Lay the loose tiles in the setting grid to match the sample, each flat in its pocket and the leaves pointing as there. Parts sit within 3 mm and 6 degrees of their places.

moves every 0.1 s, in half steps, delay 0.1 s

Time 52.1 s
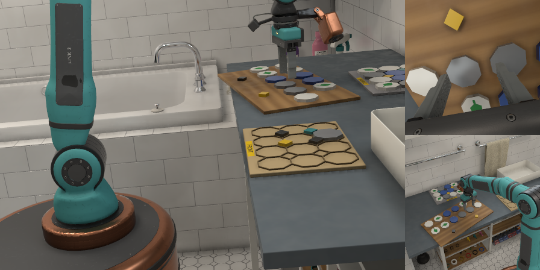C518 R551593635500600499480501598065

R494514570
R495514540
R498514520
hold
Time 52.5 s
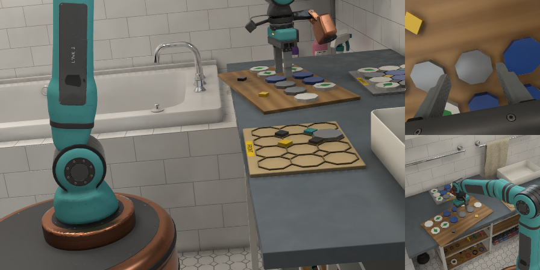C518 R550595644500600499478501598065

hold
hold
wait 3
R498498498
hold
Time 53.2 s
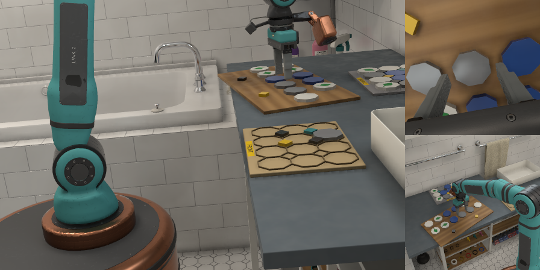C518 R550596644500600500478500598065

hold
hold
R500516498
R504532499
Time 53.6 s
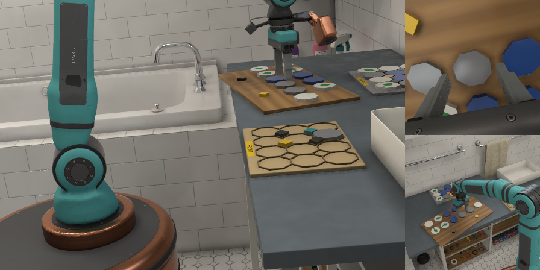C518 R551597644500600500478500598065

R504538499
R502528500
R498514500
hold
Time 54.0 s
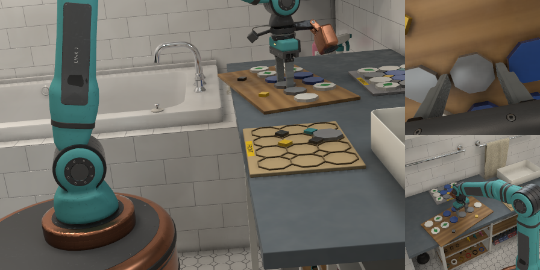C518 R551603644500600500478500598065

R498500500
R498498500500500500460
R498498500500500500460
R498498500500500500460
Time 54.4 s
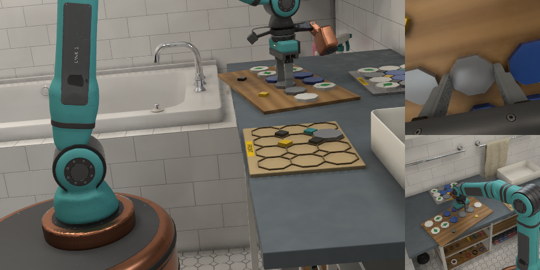C518 R551603644500600500478500598057

R498498500500500498490
R498498500500500498490
R498498500500500500490
hold
hold
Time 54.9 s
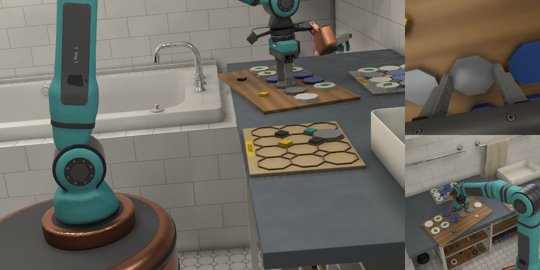C518 R551603644500600500478500598057

hold
hold
R498480500
R498462491
R491454459
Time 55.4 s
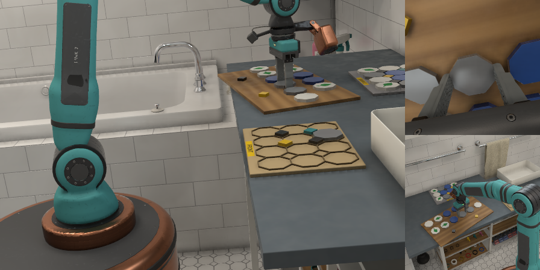C518 R551600644500600500478500598057

R483462422500502500500
R477474394500504500500
R475482382500506500500
R473488378500508500500
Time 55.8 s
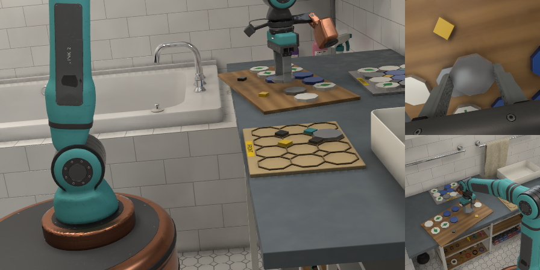C518 R548595630500600500480500598057

R472492378498508500500
R472494379498508500500
R472494378498508500500
R473494378498508500500
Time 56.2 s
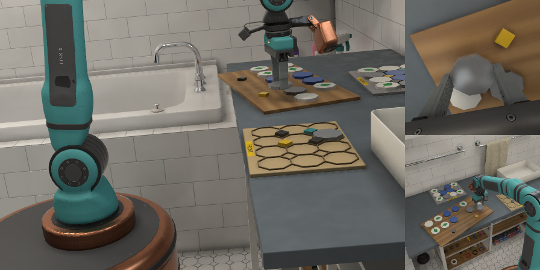C518 R543594605500600501485499599057

R473496377498506500500
R474498378498506500500
R472498378498508500500
R473498378498508502500
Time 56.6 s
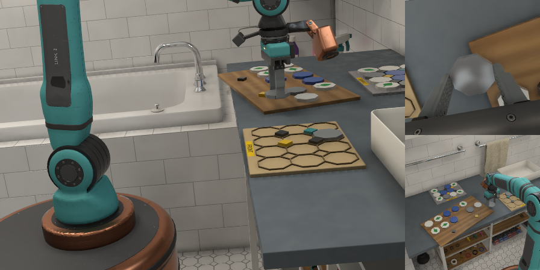C518 R539594583500600501490499599057

R474500379498508502500
R474502377498506500500
R473502378498506500500
R472504378498506500500
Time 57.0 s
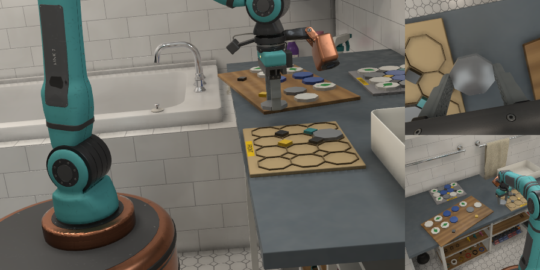C518 R534594561500600501494499600057

R472506380498508500500
R475508387498508500500
R477510397498508500500
R483512420498506502500
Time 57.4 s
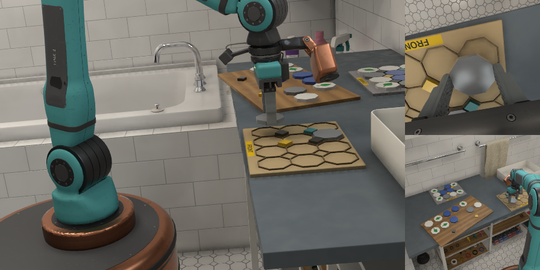C518 R530596540501600501499499600057

R486512444
R492512468498502500500
R496510486
R498506496
